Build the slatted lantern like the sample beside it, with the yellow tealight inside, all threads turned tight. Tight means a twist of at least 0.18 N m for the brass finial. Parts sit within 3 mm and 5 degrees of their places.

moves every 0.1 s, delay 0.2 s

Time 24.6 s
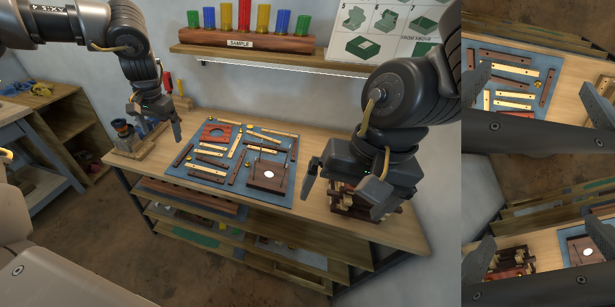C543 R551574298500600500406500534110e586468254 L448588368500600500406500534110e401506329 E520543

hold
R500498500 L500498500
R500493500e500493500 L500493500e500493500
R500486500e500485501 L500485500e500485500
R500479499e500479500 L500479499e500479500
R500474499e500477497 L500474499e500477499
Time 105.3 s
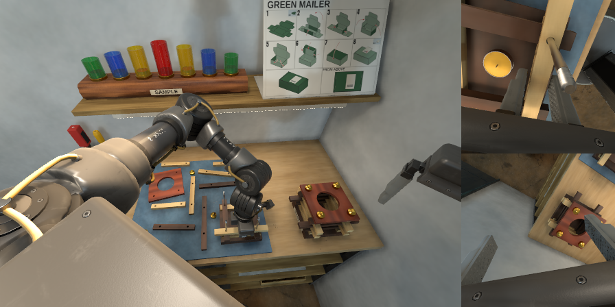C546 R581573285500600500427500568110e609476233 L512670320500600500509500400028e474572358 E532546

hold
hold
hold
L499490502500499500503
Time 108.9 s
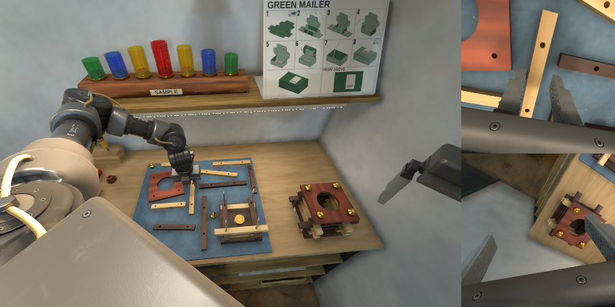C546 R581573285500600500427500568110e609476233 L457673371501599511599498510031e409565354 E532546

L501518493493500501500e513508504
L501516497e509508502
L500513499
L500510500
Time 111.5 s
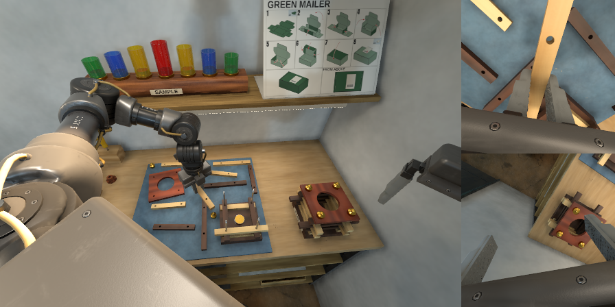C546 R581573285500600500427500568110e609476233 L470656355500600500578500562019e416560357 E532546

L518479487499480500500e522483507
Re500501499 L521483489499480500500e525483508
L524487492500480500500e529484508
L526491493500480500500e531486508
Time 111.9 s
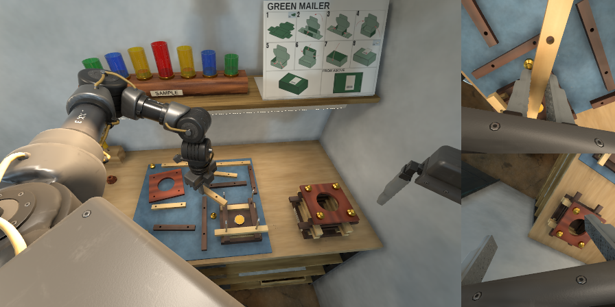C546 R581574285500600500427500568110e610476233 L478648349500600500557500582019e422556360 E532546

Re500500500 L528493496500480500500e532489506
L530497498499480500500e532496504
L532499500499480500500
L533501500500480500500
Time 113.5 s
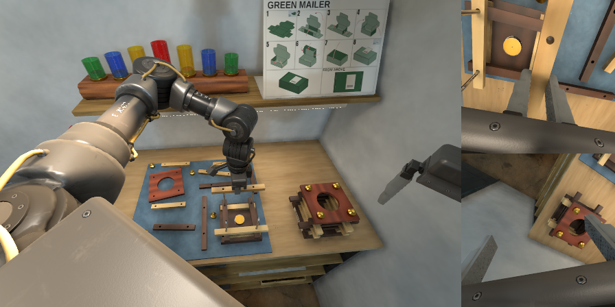C546 R581573285500600500427500568110e609476233 L507644347501600500492500600019e454551364 E532546

L500505500500499500500
L500505500
L500505500
L500505500
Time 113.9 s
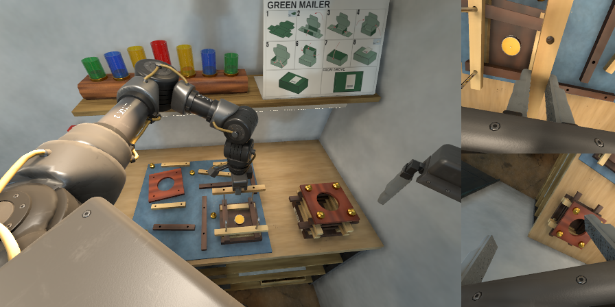C546 R581573285500600500427500568110e610476233 L508646348500600500491500600019e455552364 E532546

L500505500
L500505500
L500505500
L500505500
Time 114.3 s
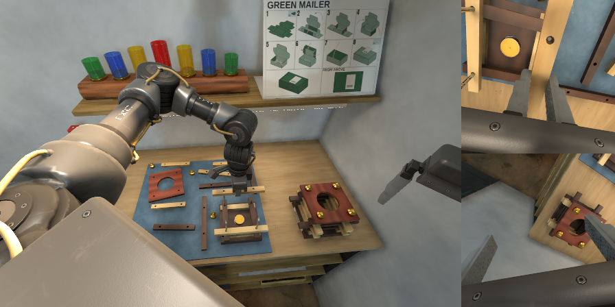C546 R581573285500600500427500568110e609476233 L508649348500600500491500600019e455554364 E532546

L500504499
L500499500
L500499500
hold
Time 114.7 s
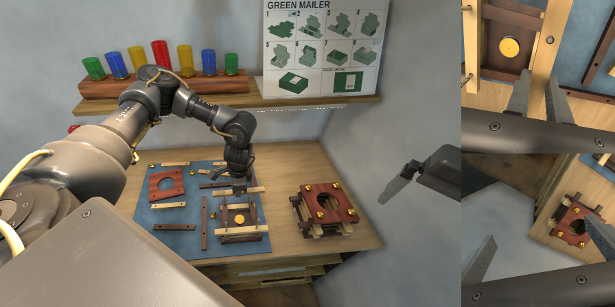C546 R581573285500600500427500568110e610476233 L508650348501600500491500600019e455555364 E532546

hold
hold
hold
hold
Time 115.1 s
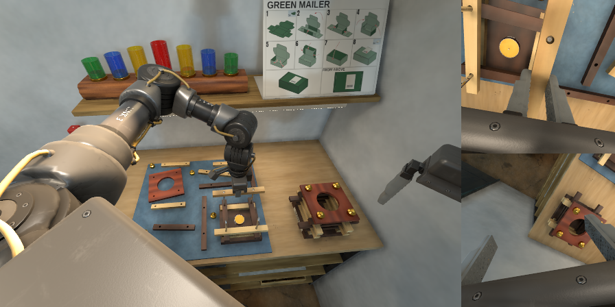C546 R581573285500600500427500568110e609476233 L508650348500600500491500600019e455555363 E532546

L500499499
L500498499
L500500500
L500503500
hold
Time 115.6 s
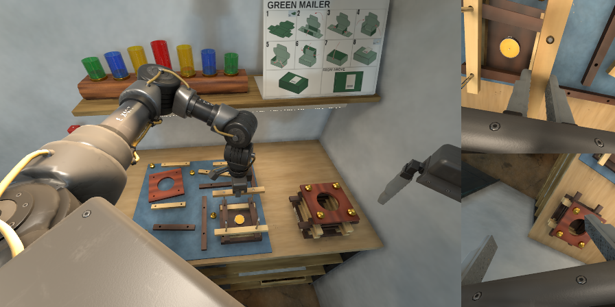C546 R581573285500600500427500568110e609476233 L508650348500600500491500600019e455555363 E532546

hold
L500500500
hold
hold
L500506500
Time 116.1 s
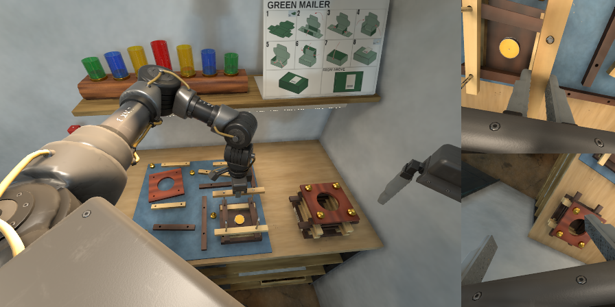C546 R581573285500600500427500568110e609476233 L508650348500600500491500600019e455555363 E532546

L499513500
L499525500
L500534500
L500536499
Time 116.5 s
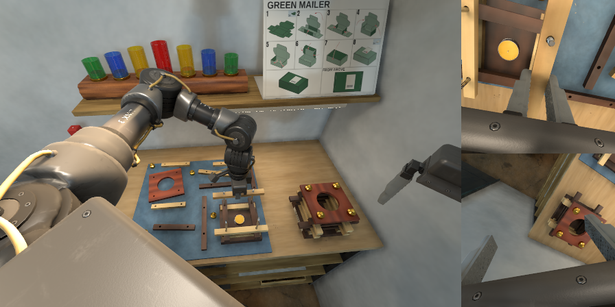C546 R581573285500600500427500568110e609476233 L508653348500600500491500600019e455557363 E532546

L500531500
L500521500500500500500
L500512499500500500510
L500505499500500500509
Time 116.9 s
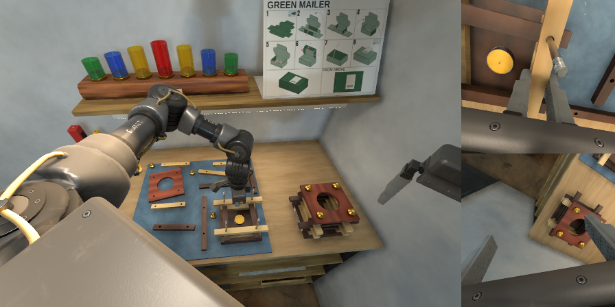C546 R581573285500600500427500568110e609476233 L507668348500600500491500600019e457567362 E532546

hold
hold
L500500500
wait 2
L500490500e501490502
L500478500
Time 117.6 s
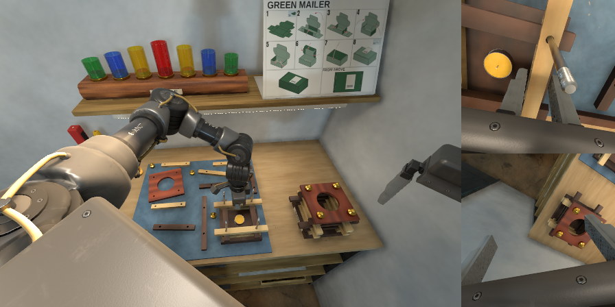C546 R581573285500600500427500568110e609476233 L508670347500600500491500600028e457570361 E532546

L500463500
L499452500500501500500
L497448499500503500500
L493455498500506501500e494462503
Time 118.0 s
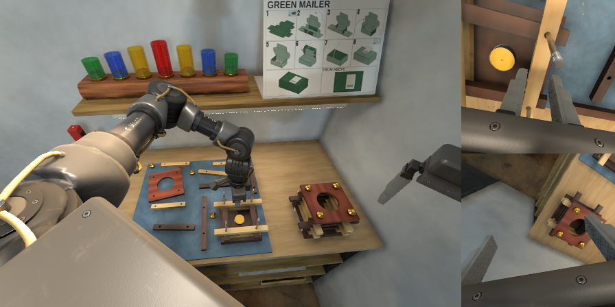C546 R581573285500600500427500568110e609476233 L507662347500600500491500600028e456563362 E532546

L487472497500511501500e492465502
L480488496499516501500e485480501
L477498495499519500500e481493500
L477501495500520500500
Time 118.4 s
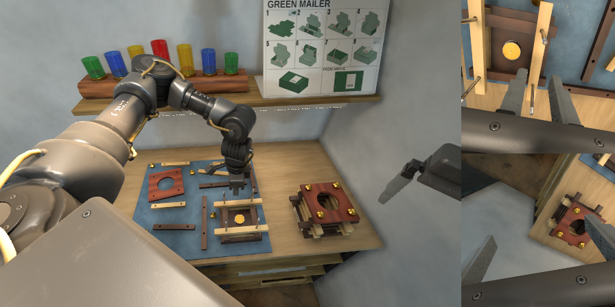C546 R581573285500600500427500568110e609476233 L505644347500600501500499600028e453548364 E532546

L477501495500519500500
L478501495500519500500
L480502495500519500500
L481505496500520500500
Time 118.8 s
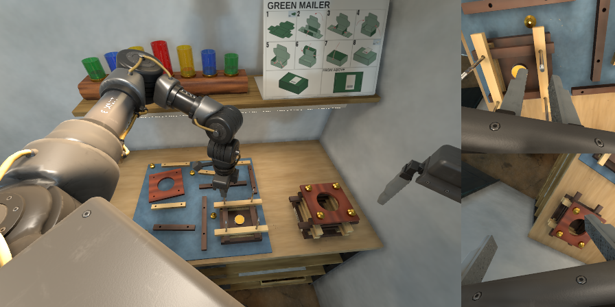C546 R581574285500600500427500568110e610476233 L495644345500600500528500596028e445547364 E532546

L483509496500520500500
L484512496500519500500
L486515498500519500500
L489517498500519500500
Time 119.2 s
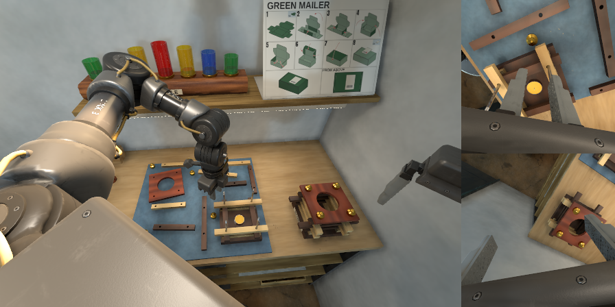C546 R581574285500600500427500568110e609476233 L487646343500600500554500584028e437549363 E532546

L491520498500519501500
L491521498500519500500
L491521498500519500500
L491521498500519500500
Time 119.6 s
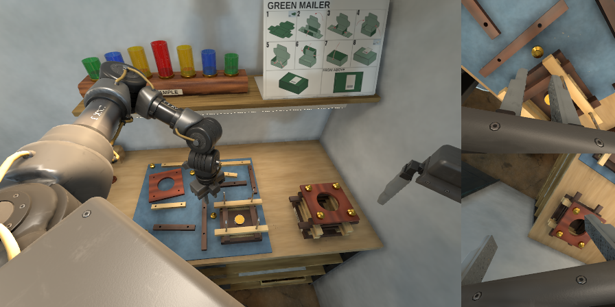C546 R581574285500600500427500568110e610476233 L482653342500600500575500566028e434554363 E532546

L491521498500520500500
L492521498500519500500
L492521498500519500500
L492521498500519500500
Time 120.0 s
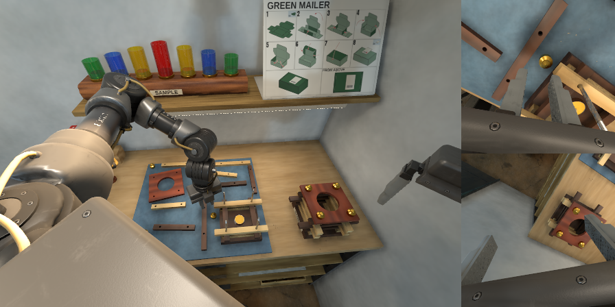C546 R581574285500600500427500568110e610476233 L478662341500600500591500542028e431560362 E532546

L492519498500518500500
L493516498500515499500
L496509499500508499500
hold
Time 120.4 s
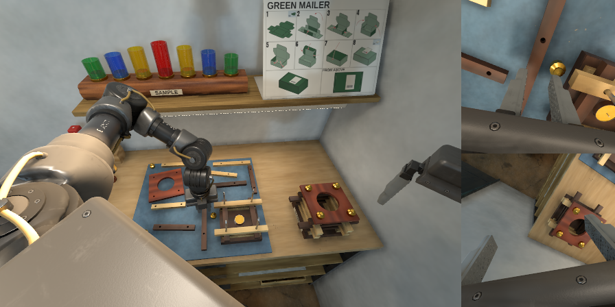C546 R581574285500600500427500568110e609476233 L475671341499600500599501516028e429566360 E532546

hold
hold
L501504497
L501509493
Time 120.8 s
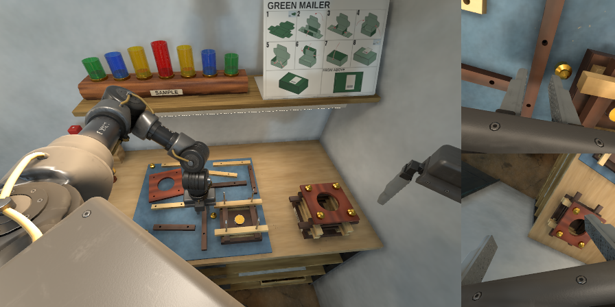C546 R581574285500600500427500568110e610476233 L474673340500600500600500509028e428567360 E532546

L501514489
L501516487
L501517491
L500516496
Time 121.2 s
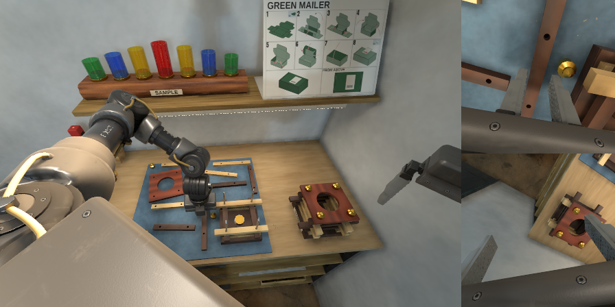C546 R581574285500600500427500568110e610476233 L474678337500600500600500509028e429570359 E532546

L500513499
L500509500
L500505500
hold
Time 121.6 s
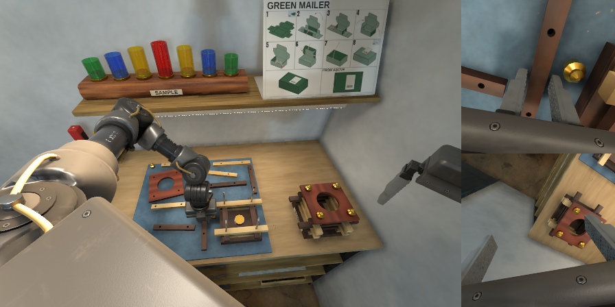C546 R581574285500600500427500568110e609476233 L474684335500600500600500509028e431576358 E532546

hold
L500500500500501500483
L500500500
hold
hold
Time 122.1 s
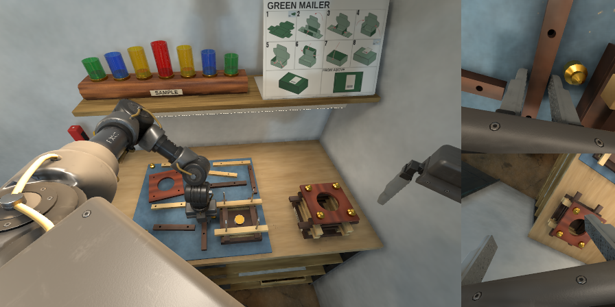C546 R581574285500600500427500568110e610476233 L474685336500600500600500509028e431577358 E532546

hold
hold
L500492500e502492503
L501483500
L506470499
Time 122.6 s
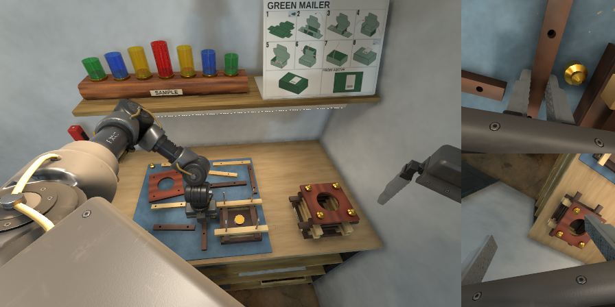C546 R581574285500600500427500568110e610476233 L474685336500600500600500508019e431577358 E532546

L510460498
L515455498
L519456497
L521456498
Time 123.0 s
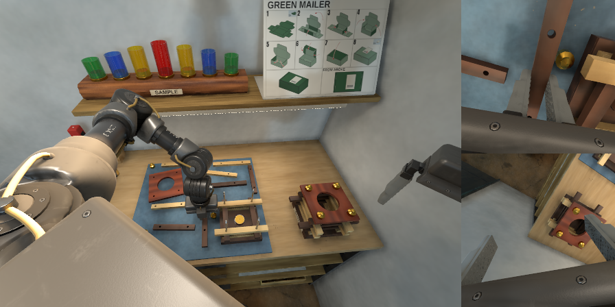C546 R581573285500600500427500568110e610476233 L477673335501600500600499509019e432568360 E532546

L522457498e525465506
L524460497e527468504
L527464496e530471502
L524476496
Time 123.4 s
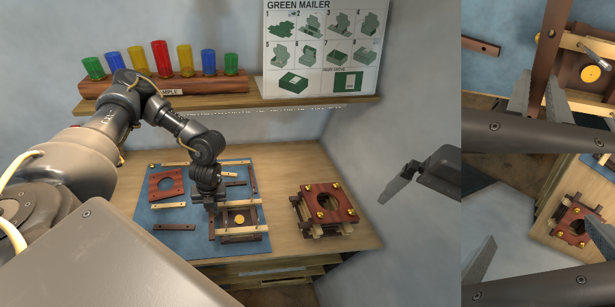C546 R581573285500600500427500568110e609476233 L485654334500600500600500509019e440556363 E532546

L519489497
L511497499500500500500
L504500500
hold
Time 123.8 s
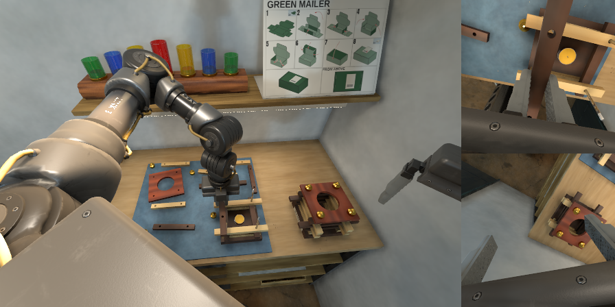C546 R581573285500600500427500568110e609476233 L494643333500600500600500508019e450547364 E532546

hold
hold
L501501499
L502503499
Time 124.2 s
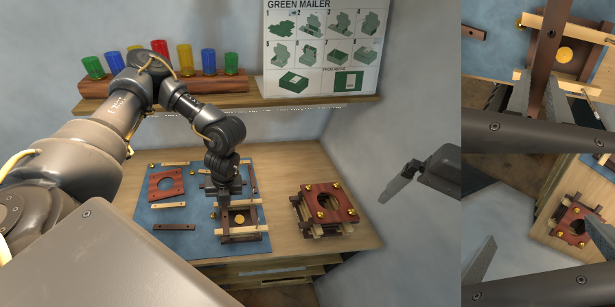C546 R581573285500600500427500568110e609476232 L496643333500600500600500508019e452547364 E532546

L502504499
L500505499
L499505500
L500505500
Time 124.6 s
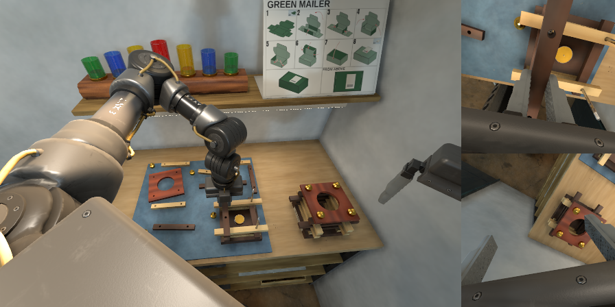C546 R581573285500600500427500568110e609476233 L496644333500600500600500508019e452548364 E532546

L500505500
L500505500
L500505500
L500505500
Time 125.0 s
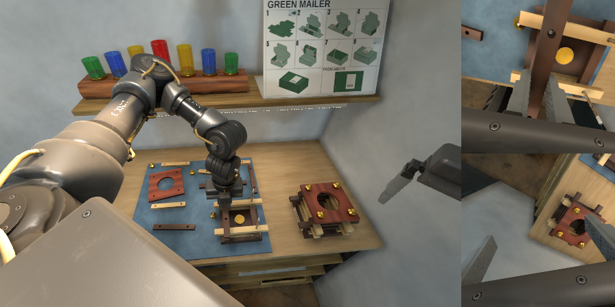C546 R581573285500600500427500568110e609476233 L496647333500600500600500508019e453550364 E532546

L500505500
L500505500
L500504499
hold
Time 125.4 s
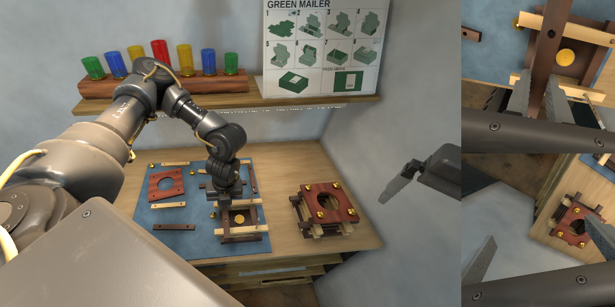C546 R581573285500600500427500568110e609476233 L496649333500600500600500508019e453551364 E532546

L500500500
hold
hold
L500508500
L500518500
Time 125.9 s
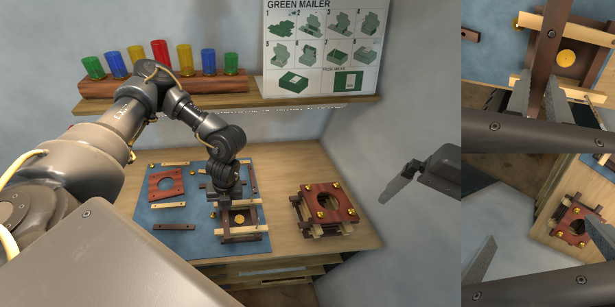C546 R581573285500600500427500568110e609476233 L496650333500600500600500508019e453552364 E532546

L500530499
L500536500
L500530500
L500519500501500500510
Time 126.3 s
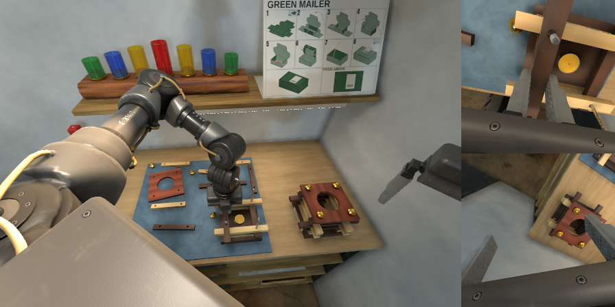C546 R581573285500600500427500568110e609476233 L496657333500600500600500508019e453558363 E532546

L500508499501500500509
L500502499
hold
hold
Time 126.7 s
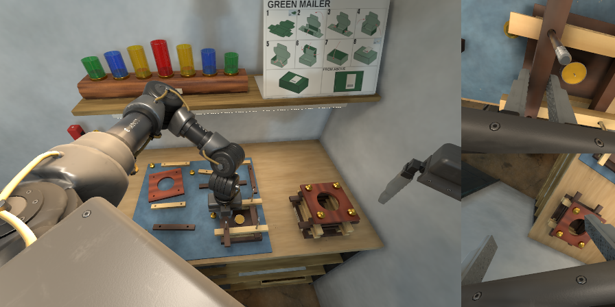C546 R581573285500600500427500568110e609476233 L496666333500600500600500508028e454565362 E532546

hold
hold
hold
hold
L498490501500498500503e497490502
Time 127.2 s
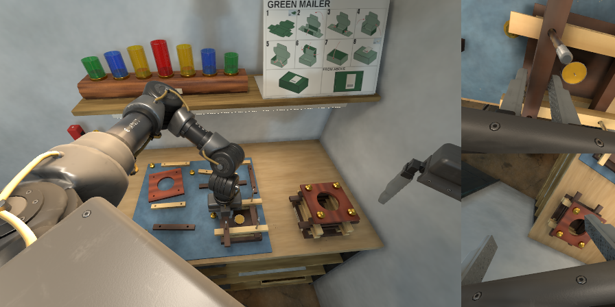C546 R581573285500600500427500568110e609476233 L496666332500600500600500508028e454566362 E532546

L495482503500496499500e492482503
L489485508500490499500e484485502
L482493512501484499500e476494500
L479499514502481499500
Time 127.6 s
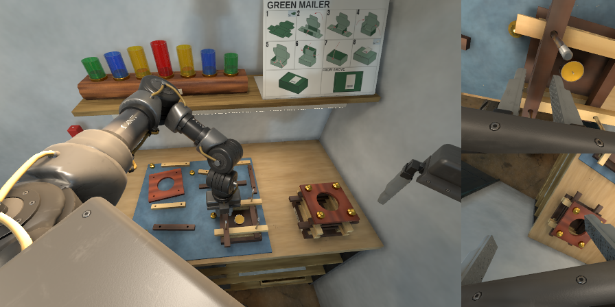C546 R581573285500600500427500568110e609476233 L495662333501600500599499513031e452562363 E532546

L479503514502480499500
L479505514502480499500
L480506515503480498500
L481507514503480498500
